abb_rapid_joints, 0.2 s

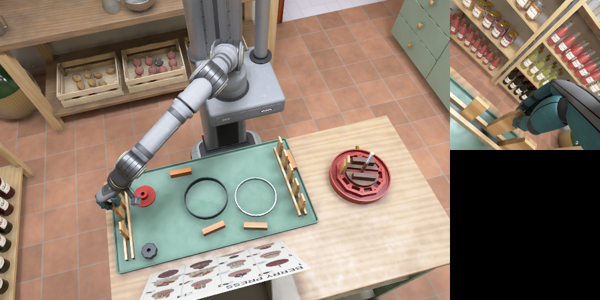R joints 19 55 -43 63 8 45 49, 452 -455 146, 0 0 -100, -4 -100 0, 4, tips 13 33 105, 18 49 105, 4 49 105. Torso joints 586. Base. Camera 943 -174 1128, -51 8 -85, 23 97 -5
MoveAbsJ [19.5,55.5,-42.8,63.0,7.6,45.2,48.8], vmax, fine, tool0;
g_MoveTo 3.5;
Set_thumb [12.6,32.9,104.8];
Set_index [17.7,49.0,105.4];
Set_middle [3.9,48.9,105.3];
Set_torso [585.8];
Set_base [0.0,0.0,0.0];

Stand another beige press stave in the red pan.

MoveAbsJ [16.1,51.6,-43.4,68.2,6.5,43.8,47.8], vmax, fine, tool0;
g_MoveTo 0.0;
Set_thumb [12.4,44.4,100.7];
Set_index [17.4,43.3,104.4];
Set_middle [4.1,43.3,102.9];
